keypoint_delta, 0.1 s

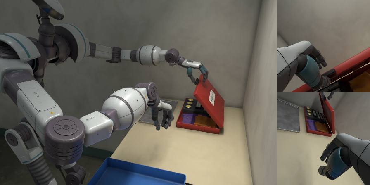R 113 620 1063, 1 100 0, 81 -1 59, 20, tips 21 38 153, 30 78 155, 6 78 155. L 408 534 1506, 41 90 -14, -85 44 28, 36, tips 21 -27 154, 30 -83 154, 6 -84 155. Base. Camera 802, 0 38 92, 100 0 0

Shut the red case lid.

R504502500496499498503499503t500500500i500500500m500500500 L486528506517492493492503501t500496500i500500500m500500500 B500500500
